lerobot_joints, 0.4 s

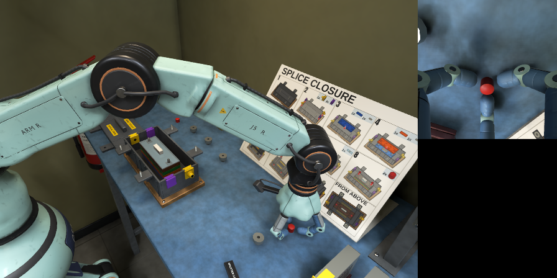R joints 36 53 61 6 60 -39, 504 -386 2, 0 0 -100, 100 0 0, 27, tips 0 -22 132, 18 11 132, -19 11 132. Torso joints 259. Base. Camera 121 -600 581, 46 66 -60, 81 -59 -2
{"j1.pos": 36.2, "j2.pos": 53.0, "j3.pos": 60.8, "j4.pos": 5.9, "j5.pos": 59.6, "j6.pos": -38.8, "grip.pos": 19, "thumb_x.pos": 0.0, "thumb_y.pos": -21.9, "thumb_z.pos": 131.9, "index_x.pos": 18.3, "index_y.pos": 10.7, "index_z.pos": 131.8, "middle_x.pos": -18.6, "middle_y.pos": 10.5, "middle_z.pos": 132.3, "t1.pos": 259.0, "forward.pos": 0.0, "left.pos": 0.0, "turn_left.pos": 0.0}

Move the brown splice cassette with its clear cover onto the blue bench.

{"j1.pos": 36.3, "j2.pos": 49.2, "j3.pos": 60.9, "j4.pos": 5.7, "j5.pos": 63.2, "j6.pos": -38.5, "grip.pos": 19, "thumb_x.pos": 0.0, "thumb_y.pos": -22.0, "thumb_z.pos": 132.7, "index_x.pos": 18.4, "index_y.pos": 10.7, "index_z.pos": 132.9, "middle_x.pos": -19.2, "middle_y.pos": 11.2, "middle_z.pos": 132.2, "t1.pos": 259.1, "forward.pos": -0.1, "left.pos": -0.1, "turn_left.pos": 0.0}
